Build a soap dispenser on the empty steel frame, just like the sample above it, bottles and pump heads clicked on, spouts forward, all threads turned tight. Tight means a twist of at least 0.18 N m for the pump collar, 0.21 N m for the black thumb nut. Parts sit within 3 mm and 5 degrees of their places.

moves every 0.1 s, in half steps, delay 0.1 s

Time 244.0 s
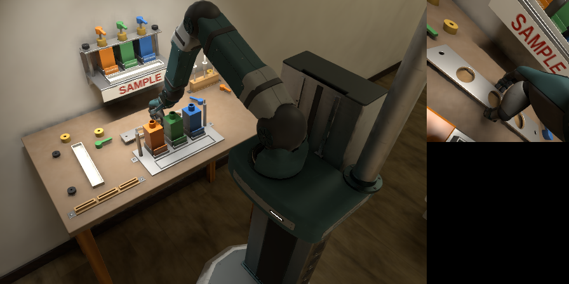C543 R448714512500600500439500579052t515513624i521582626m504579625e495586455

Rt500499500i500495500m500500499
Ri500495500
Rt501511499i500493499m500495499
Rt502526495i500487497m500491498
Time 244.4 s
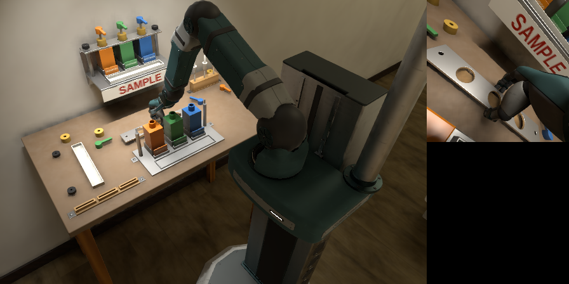C543 R448714512500600500439500579050t515513624i521577626m504579625e495586455

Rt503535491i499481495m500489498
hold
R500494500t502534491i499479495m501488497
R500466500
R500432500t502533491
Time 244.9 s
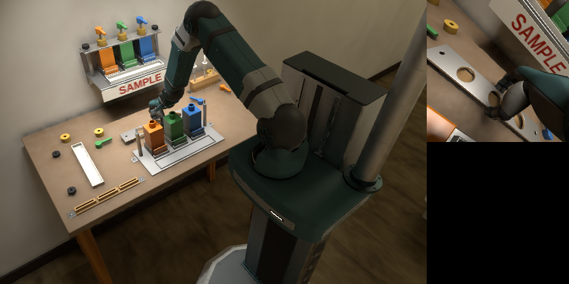C543 R448714512500600500439500579046t515516624i520577625m504577625e495585455

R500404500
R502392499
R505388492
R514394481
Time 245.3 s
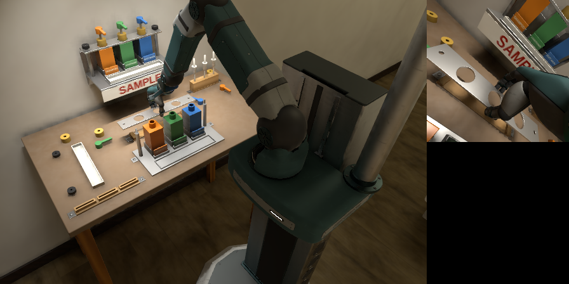C543 R448696512500600500439500579046t515516624i521577625m504577625e500572449

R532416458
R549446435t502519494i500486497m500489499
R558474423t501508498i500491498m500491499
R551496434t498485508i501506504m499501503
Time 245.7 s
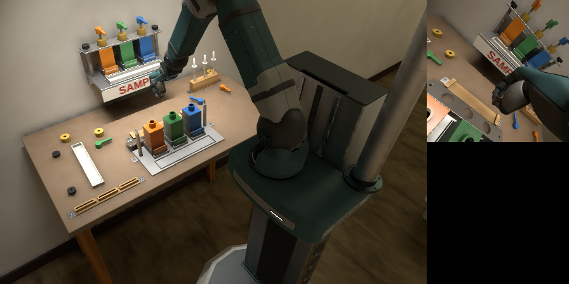C543 R454678503500600501439499579000t517547617i520557621m505564622e509557438

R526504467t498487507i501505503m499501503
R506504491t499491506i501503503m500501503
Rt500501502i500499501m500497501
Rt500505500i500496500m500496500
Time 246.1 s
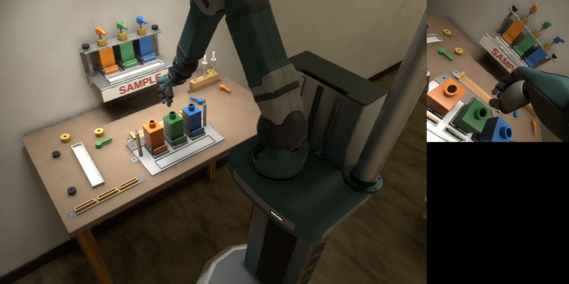C543 R461677495500600500439500579011t515536624i521561625m504562625e512553433

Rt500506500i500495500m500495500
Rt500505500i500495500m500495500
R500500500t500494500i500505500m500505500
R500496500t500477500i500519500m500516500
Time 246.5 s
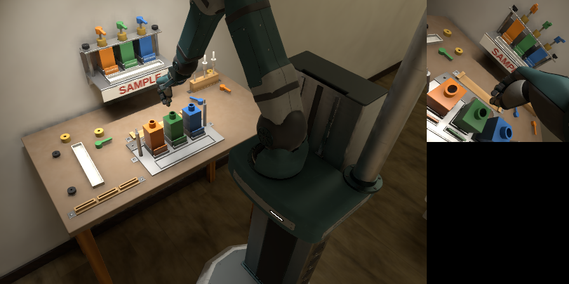C543 R461677495500600500439500579000t515541625i521556625m504557625e512553433

R500492500t500466500i500528500m500529500
Ri500524500
hold
hold
